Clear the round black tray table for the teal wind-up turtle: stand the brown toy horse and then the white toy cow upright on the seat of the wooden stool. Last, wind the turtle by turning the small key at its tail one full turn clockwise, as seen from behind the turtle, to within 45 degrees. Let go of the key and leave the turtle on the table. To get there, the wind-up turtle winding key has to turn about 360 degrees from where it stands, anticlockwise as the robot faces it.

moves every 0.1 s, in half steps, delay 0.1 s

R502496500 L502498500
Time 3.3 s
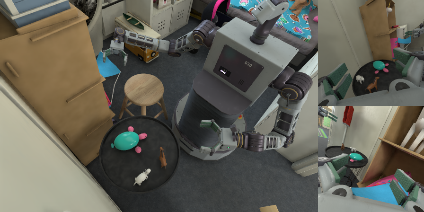C556 R450708468497510401401487502112e550723526 L563689339402512515514496599112e699735364

R502492500 L502494500
R502486500e498490500 L502486500e498490500
R502476499e498478500 L502476500e500478500
R502464499e500466500 L504466501e501466502
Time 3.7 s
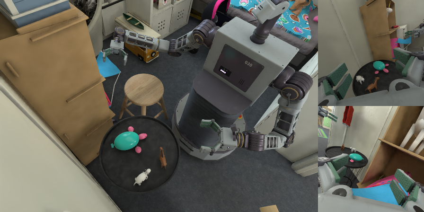C556 R450706468497510401401487502112e550722526 L563687339402512515514496599112e698734364

R502456500e498460500 L504458499e500460500
R502446500e498456500 L502448499e497458495
R502446500e498456501 L502446500e496458493
R502452500e498458501 L502452500e497458497
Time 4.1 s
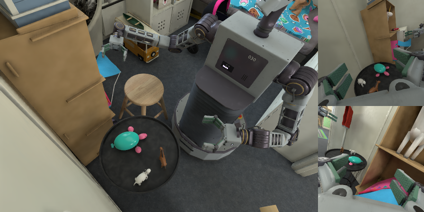C556 R450696467497510401401487502112e550714526 L563678339402512515514496599112e698726364

R502452500e498458500 L502454500e499458498
R502452500e498458500 L502454500e498458500
R502456500e498458500 L502456500e500458500
R502456500e500458500 L502458499e500458500
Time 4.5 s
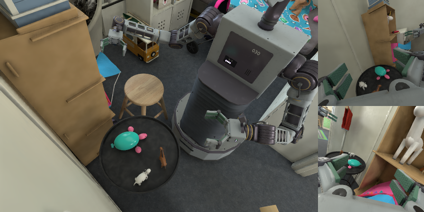C556 R450686468497510401401487502112e550704526 L563668339402512515514496599112e698717363

R502454499e498458500 L502456499e498458500
R502454499e500458500 L502456500e500458502
R502456500e500458500 L502456500e500458502
R504454501e500458500 L504456501e500458500
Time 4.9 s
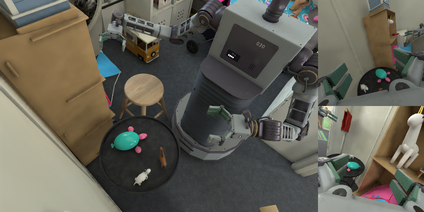C556 R450677467497510401401487502112e550695526 L563659339402512515514496599112e698707363

R504454501e498460500 L504456501e499458498
R502456500e498460500 L502456500e499460498
R502458500e498460500 L502458499e498460500
R502456499e498458500 L502458499e498460500
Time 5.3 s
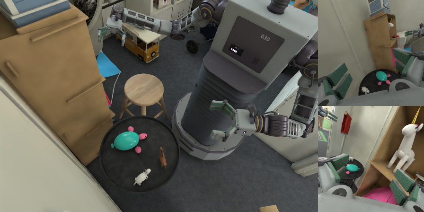C556 R450668468497510401401487502112e550686526 L563650339402512515514496599112e698698363

R502456499e498458500 L502458500e500460502
R502456500e498458500 L502456500e500458500
R502456500e499458498 L504458501e500458500
R502460500e500460498 L504462501e501460504
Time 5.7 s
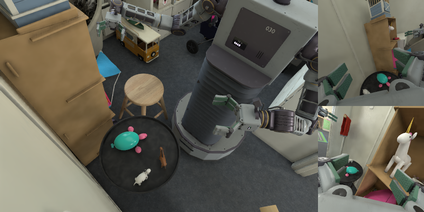C556 R450659467497510401401487502112e550677526 L563641339402512515514496599112e698689363

R504470501e500464498 L504472501e504464507
R504482501e500478498 L502484499e503476505
hold
L502496500
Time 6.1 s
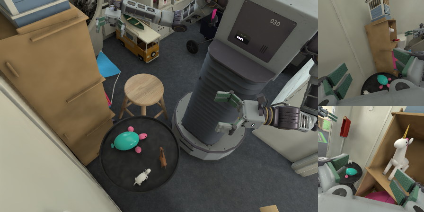C556 R450655468497510401401487502112e550670526 L563636339402512515514496599112e699682364

hold
hold
hold
R515506479504498501460
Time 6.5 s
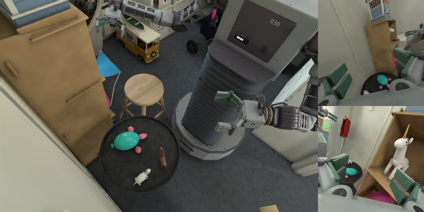C556 R450655468497510401401487502112e550670526 L563636339402512515514496599112e699682364

R528520457510498500460
R539532437514498501460
R548540425516496500460
R554546416518496500475
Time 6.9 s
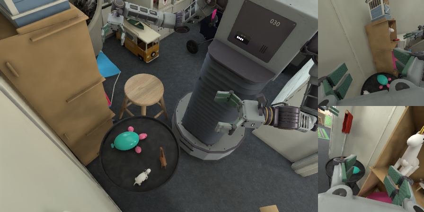C556 R456661457498518402401487499074e554672525 L563636339402512515514496599112e699682364

R558548411518496500500
R558548409518496500500
R558548409520496501500
R558550409520496501500
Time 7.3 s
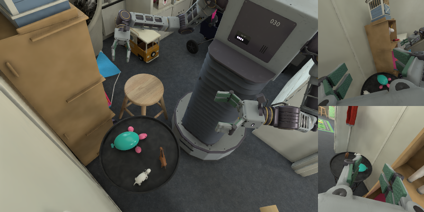C556 R467672437501532405401488495060e559674525 L563636339402512515514496599112e699682364

R560550409520496501500
R560550409520496501500
R558550409520496501500
R556550408520496501500
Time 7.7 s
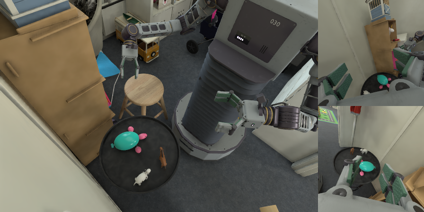C556 R479684417504546411401489490060e560674524 L563636339402512515514496599112e698682364

R558550411520496501500
R558548411520496501500
R558548409520496501500
R556550408520496501500
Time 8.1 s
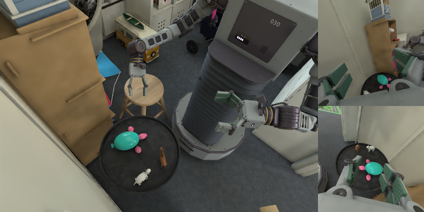C556 R491695397507559419402491485060e554675519 L563636339402512515514496599112e698682364

R556550410520496501500
R558550411520496501500
R558550409522496501500
R556550408522496501500
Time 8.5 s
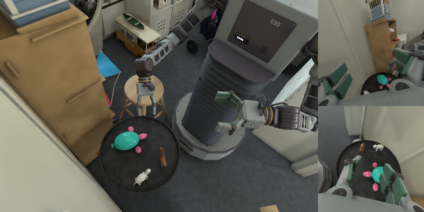C556 R503707376509570429402493480060e548679506 L563636339402512515514496599112e699682364

R556548408520496501500
R556548410520496501500
R555548412520496501500
R551544419518498500500e499502405
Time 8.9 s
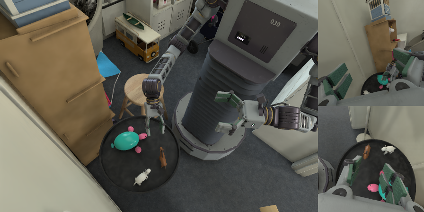C556 R515719356511580442403497476060e546683486 L563636339402512515514496599112e699682364

R545538430516498502500e499498416
R535528445512498501500
R525520461508498500500
R513510480
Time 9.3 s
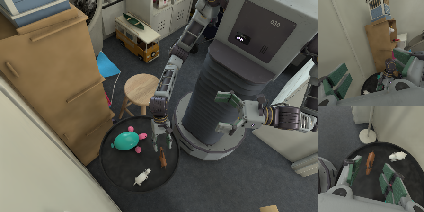C556 R524727341513586451403499474060e546684467 L564636339402512515514496599112e699682364

hold
R501498502500500500500
hold
R500500500
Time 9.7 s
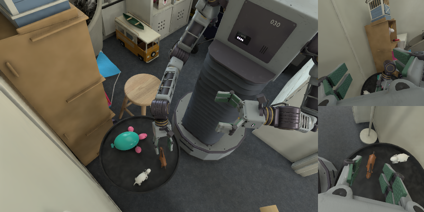C556 R525728340513587452403500474060e547683464 L564636339402512515514496599112e699682364

R499514494500502500500
R501532486
R504548481500502500500
R503554478500504500500
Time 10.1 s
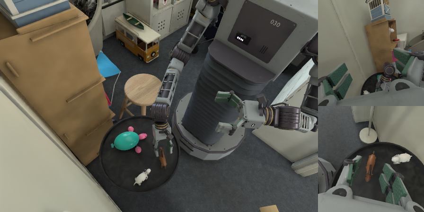C556 R525733337512587452403500475060e548683462 L564636339402512515514496599112e699682364

R505556479
R504552481
R505542487e501494480
R502530492
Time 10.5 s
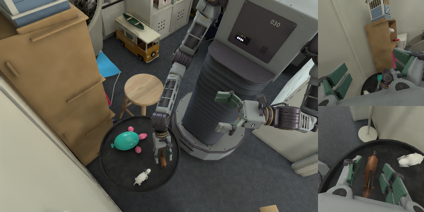C556 R526746333512587453403500476060e550683456 L564636339402512515514496599112e699682364

R500514498
hold
hold
R500496500500500500460
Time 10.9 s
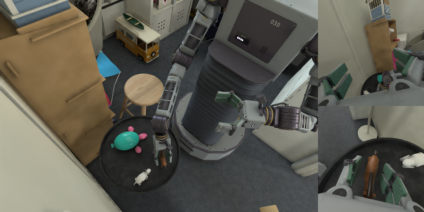C556 R526749332512587452403500476060e550682454 L564636339402512515514496599112e699682364

R500496500500500500460
R500496502498500500460
R500498502498500500471
R500498502500500500500
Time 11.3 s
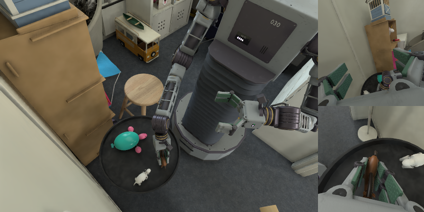C556 R526749332512587452403500476028e550682454 L564636339402512515514496599112e699682364

hold
hold
hold
R501474502
R499448506500502500500
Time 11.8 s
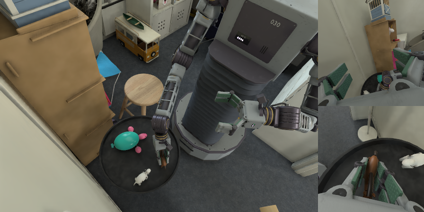C556 R526748332512587452403500476028e550682454 L564636339402512515514496599112e699682364

R493432523500504500500
R486436550500508500500
R477458583500510500500
R469482606500512500500e496510598
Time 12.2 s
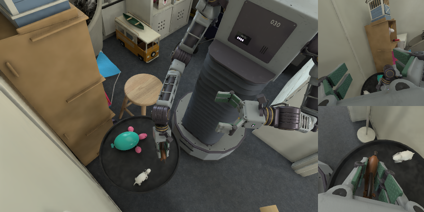C556 R524735339509587451402499481028e550684461 L564636339402512515514496599112e699682364

R467496618500514498500e498506606
R467500618500516498500e504500606
R466502619500516498500
R466502619500516500500
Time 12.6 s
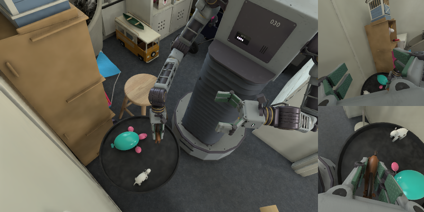C556 R517735364504587450400500492028e550685484 L564636339402512515514496599112e699682364

R467502618500518500500
R467502618500520500500e519476597
R466502619502520500500e519470595
R467500618500520500500e543478580
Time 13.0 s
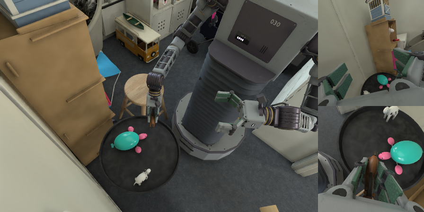C556 R510735390497587450400500505028e555682506 L564636339402512515514496599112e699682364

R467502618500520500500e563482566
R466502619502520500500
R466502619502520500500
R466502619500520500500
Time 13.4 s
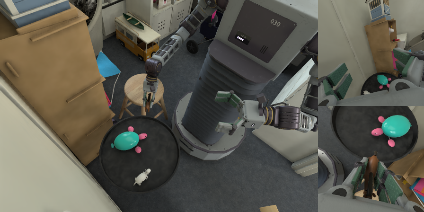C556 R503736415490587451402500520028e566676523 L564636339402512515514496599112e699682364

R466502619500520500500 L502498500
R467500618502520500500e535460553
R467500616501518502500e532460548
R467500616501516502500e531460542
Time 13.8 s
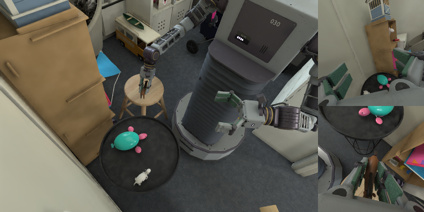C556 R496736441483587453406500534028e575667536 L564636339402512515514496599112e699682364

R469502618500516500500e531462536
R467504616500516500500e526466529
R471522610502514500500e520476519
R474538595502512500500e512488509
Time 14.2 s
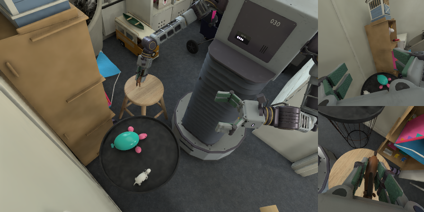C556 R489738466478587455410500544027e581659544 L564636339402512515514496599112e699682364

R485556558500510500500e503508495
R495564521e500522484
R501556502501504502500e496522481
R502538499
